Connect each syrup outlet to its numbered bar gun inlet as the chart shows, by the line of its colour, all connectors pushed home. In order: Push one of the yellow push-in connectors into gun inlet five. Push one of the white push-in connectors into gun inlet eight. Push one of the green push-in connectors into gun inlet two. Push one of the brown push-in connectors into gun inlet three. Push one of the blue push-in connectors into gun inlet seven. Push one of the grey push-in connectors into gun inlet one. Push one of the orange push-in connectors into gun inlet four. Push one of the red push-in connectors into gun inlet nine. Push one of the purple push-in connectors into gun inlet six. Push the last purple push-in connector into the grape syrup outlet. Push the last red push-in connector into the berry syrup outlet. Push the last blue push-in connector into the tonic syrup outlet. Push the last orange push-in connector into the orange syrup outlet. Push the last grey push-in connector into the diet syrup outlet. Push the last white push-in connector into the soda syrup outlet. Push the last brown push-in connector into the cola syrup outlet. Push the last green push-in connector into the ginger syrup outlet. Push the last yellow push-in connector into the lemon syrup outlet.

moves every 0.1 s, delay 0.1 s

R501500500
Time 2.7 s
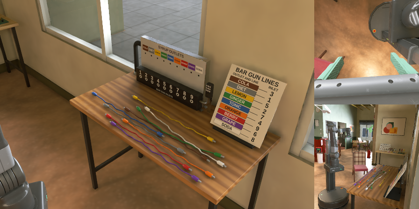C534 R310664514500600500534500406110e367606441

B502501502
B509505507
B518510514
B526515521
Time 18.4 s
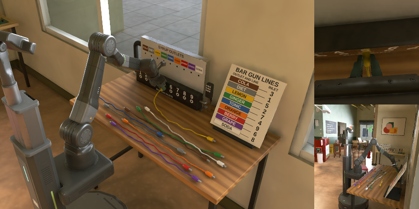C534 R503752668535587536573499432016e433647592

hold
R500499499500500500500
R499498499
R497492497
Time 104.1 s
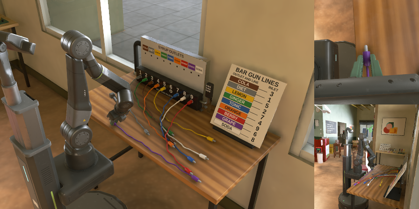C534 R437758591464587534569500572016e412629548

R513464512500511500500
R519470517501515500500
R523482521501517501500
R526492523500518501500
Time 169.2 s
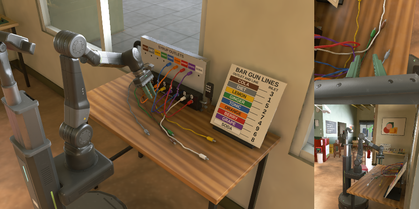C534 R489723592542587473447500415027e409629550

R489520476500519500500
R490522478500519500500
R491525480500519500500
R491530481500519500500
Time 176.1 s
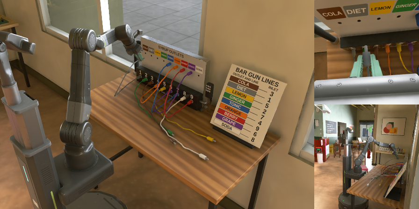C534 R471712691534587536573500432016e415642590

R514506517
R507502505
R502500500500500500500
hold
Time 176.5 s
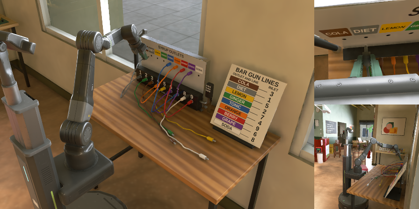C534 R476715698534587536573500432016e417645595

hold
hold
hold
R500499498
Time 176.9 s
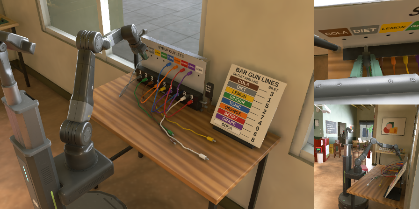C534 R476715698534587536573500432016e417645596

R500498497
hold
hold
hold
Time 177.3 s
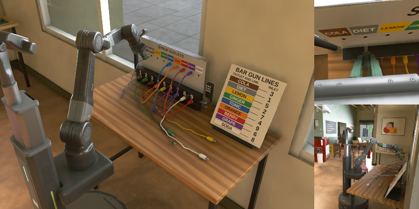C534 R476715698534587536573500432016e417645595

hold
R505499503
R510498507
R510498508501500500500
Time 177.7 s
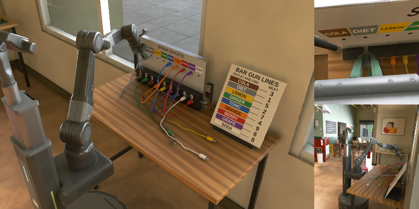C534 R477715699534587536573500432016e418646597

R507498506
R506498505
R507499506
R507500506
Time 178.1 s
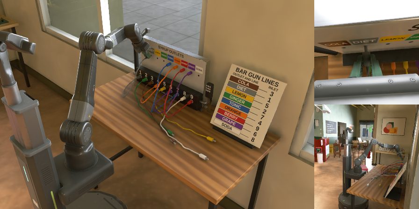C534 R480714702534587537573500432016e420648600

R508500506
R507499506
R508499507
hold
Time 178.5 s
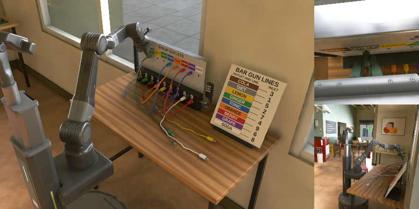C534 R482714704534587536573500432016e421651603

hold
R502499500
R499499498
R499499497
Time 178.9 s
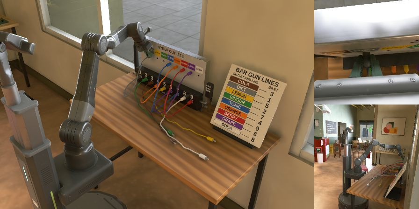C534 R483714705534587536573500432016e421650602

hold
hold
R500499498
R501499499500500500511
hold
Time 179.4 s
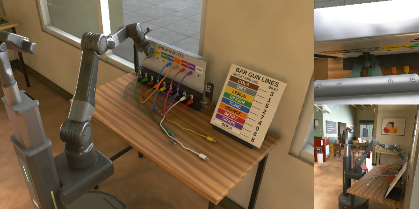C534 R483714705534586537573500432016e421650602

hold
hold
R499498498
R497492496
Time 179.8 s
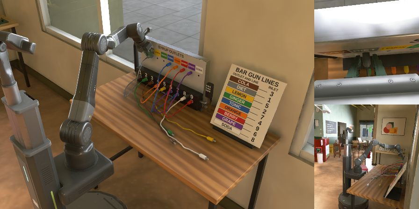C534 R483714704534586537573500432027e421650602

R493484491
R485480479
R481481465
R491488454500502500500
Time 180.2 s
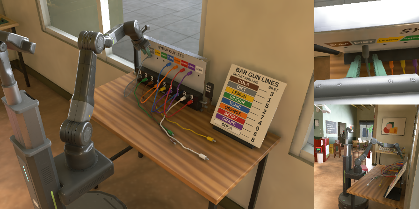C534 R477707696534586537573500432027e417643592

R506497448500504500500
R518502446499507500500
R523503447499510500500
R524504448500513500500
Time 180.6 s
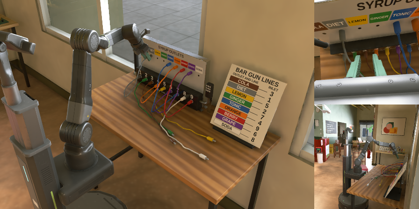C534 R484707674538586533566500425027e416636577

R524504447500515500500
R524504447499515500500
R524504447499515500500
R524504447500515500500
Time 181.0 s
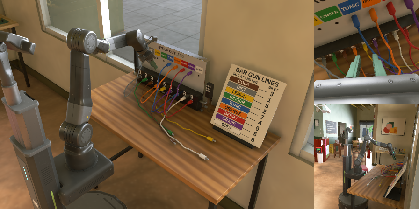C534 R495710652544586524548500412027e416632567

R524504447500516500500
R524504447499516500500
R524504448499515500500
R523504448500515500500
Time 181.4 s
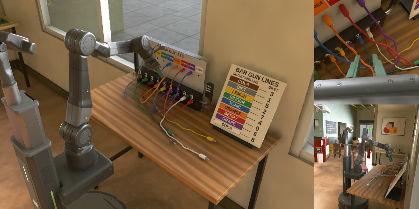C534 R506712629548587513527500404027e416631560

R523504447500515500500
R523503447500515499500
R523504448499516499500
R523505448499516500500
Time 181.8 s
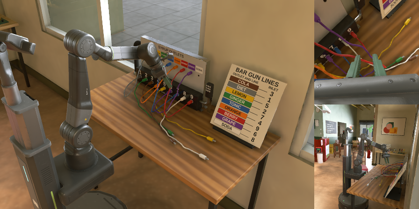C534 R516713606550586503504500400027e417630555

R523507448499515500500
R523509448500515500500
R523511449500515500500
R522514449499515500500
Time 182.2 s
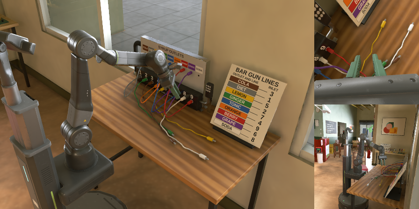C534 R527718584549587491482501402027e422631553

R521517450499515500500
R521519451499516500500
R521521452499516499500
R520523453500515499500
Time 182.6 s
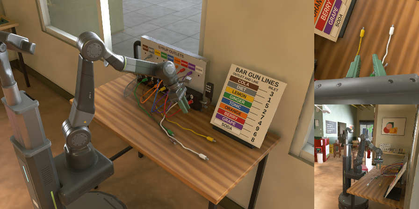C534 R536726563545587480459500409027e431633553

R520525453500515500500
R520525454500514500500
R519526455499512499500
R518526457499509499500
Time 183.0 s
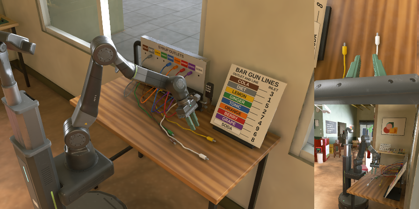C534 R545737543540587471442500419027e444638552

R517526460500506500500
R513521470500503500500
R508514482
R503506493
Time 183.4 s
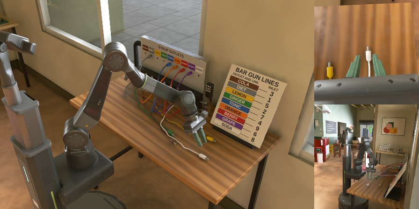C534 R552746530538587469437500422027e455642548

R500501498
hold
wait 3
R498500502
hold
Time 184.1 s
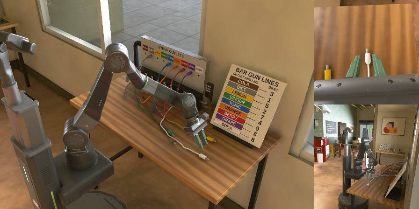C534 R552747529539587469437500422027e455643548

hold
hold
R499504500
R499511499500501500500
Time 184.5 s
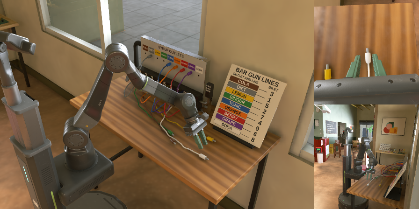C534 R552748530539587469437500422027e456643549

R499520498
R499524498500501499500
R499522499
R499516500
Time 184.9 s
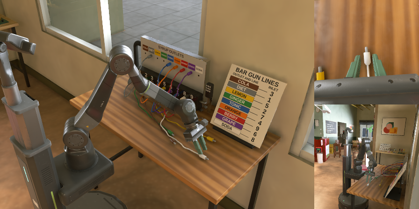C534 R552757529539587468436500423027e461646549

R499512500
R499509500
R499505500
hold
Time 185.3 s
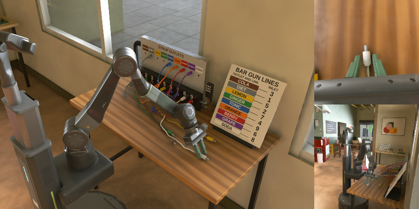C534 R552762529539587468436500423027e463648549

hold
R499499500500500500473
hold
hold
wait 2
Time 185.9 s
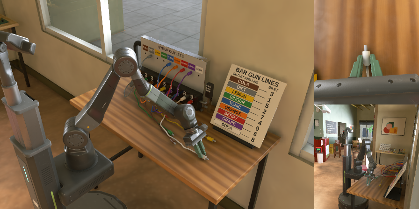C534 R552762529539587468436500423016e464648549

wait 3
R499490501
R499480503500499500500
R497467510500495500500
R496459519500490500500
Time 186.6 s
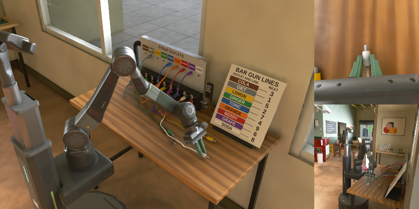C534 R552757530539587469437500422016e459645549

R495462528500486500500
R496471534500483500500
R495476536500481500500
R495478537500481500500
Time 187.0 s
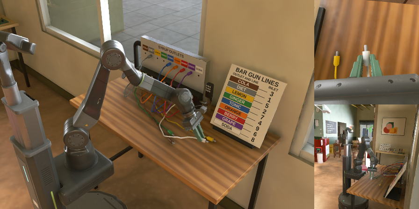C534 R550742542545586478456500410016e447639551

R494479538500481500500
R494479538500481500500
R494478537500481500500
R494479537500481500500
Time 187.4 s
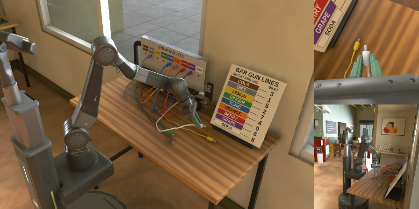C534 R548733559550586491484499401016e439636553

R494479538501481500500
R493479538501481500500
R493479538500480500500
R493480537500480500500
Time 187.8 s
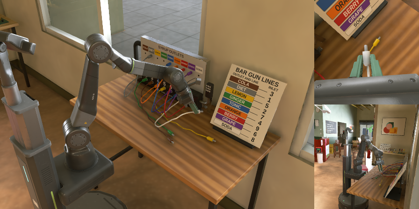C534 R545724575550586506512500401016e434634554

R493481538500481500500
R492481539501481500500
R492482539501481500500
R492484539500481500500
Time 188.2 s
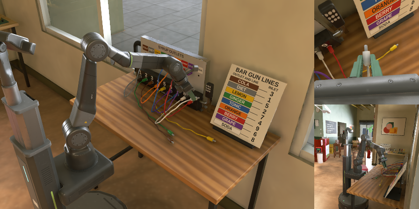C534 R542716592547586520540500409016e432633555

R492487540500481500500
R492489542501481500500
R493492546501482500500
R497497550500485500500
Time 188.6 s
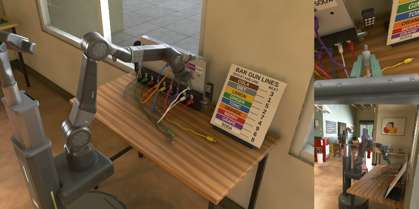C534 R539711610539586532564499424016e433635559

R507504550500491500500
R515509544501496500500
R517509531
R513506518
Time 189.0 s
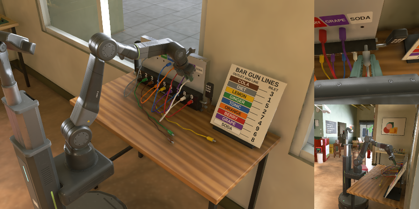C534 R542713630535586537573500432016e442640569

R506503507500500500500
hold
hold
hold
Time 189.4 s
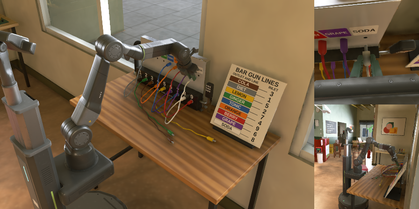C534 R545715633534586537573500432016e444642571

R500499500
hold
hold
R502498502
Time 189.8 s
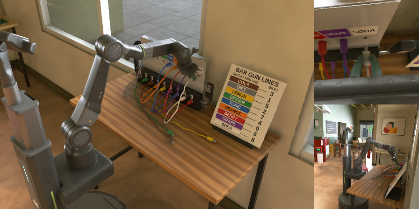C534 R545715633534586537573500432016e444642571

R507498506501500499500
R508499508
R507499507
R506498506
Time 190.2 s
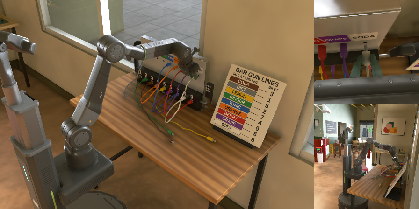C534 R548714636535586537573500432016e447644573

R506499507
R507499507
R507499507
R507499507
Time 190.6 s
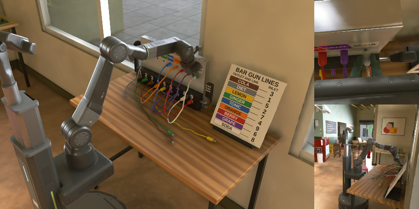C534 R550714639534586537574500432016e449646576

R508499508
R506499507
R505499505
R503499503
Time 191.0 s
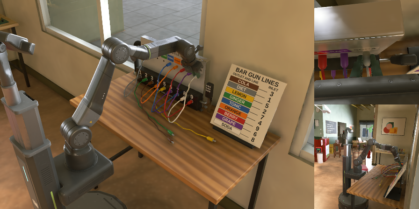C534 R551714640534587536573500432016e451647577

R500499500
R499499499
hold
hold
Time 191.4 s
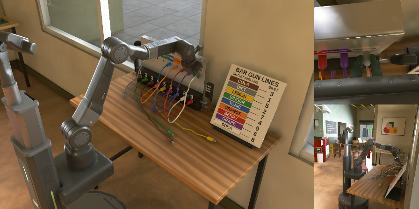C534 R551714640535586537573500432016e450646576

hold
hold
R500499500
R501499501500500500511
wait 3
